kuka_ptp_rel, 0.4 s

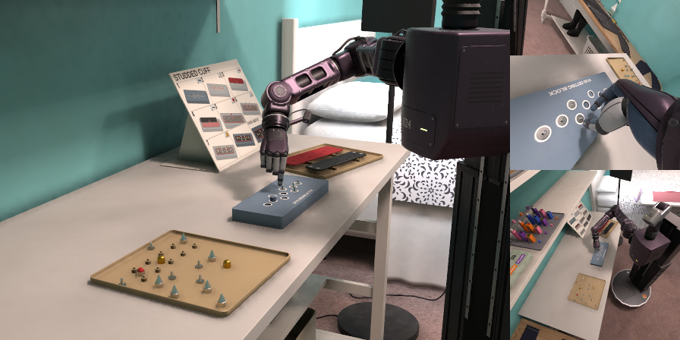R joints 97 105 -119 119 115 -56 -74, 275 -331 57, 1 0 -100, 30 95 0, 9, tips 13 24 104, 13 54 105, 6 37 62, -8 33 55, -18 33 50. Torso joints 633. Base. Camera 695 994 475, -25 -93 -27, -97 26 0

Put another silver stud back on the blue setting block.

PTP_REL {A1 -1.10, A2 -14.02, A3 1.10, A4 -0.98, A5 -3.10, A6 9.79, A7 16.15}
GRIP(7.4)
SET_thumb({thumb_x -0.8, thumb_y 1.5, thumb_z 0.3})
SET_index({index_x 0.1, index_y -1.0, index_z 0.0})
